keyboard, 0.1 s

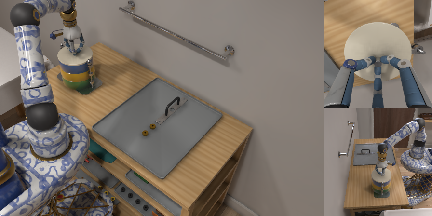R -376 934 1281, 0 100 1, -9 -1 100, 13, tips 0 -15 145, 14 7 145, -12 7 145. Base. Camera 1121, 4 71 70, 100 -5 0

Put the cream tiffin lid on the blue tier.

> f1 x3 thumb 0 -15 8 index 18 12 11 middle -17 11 11
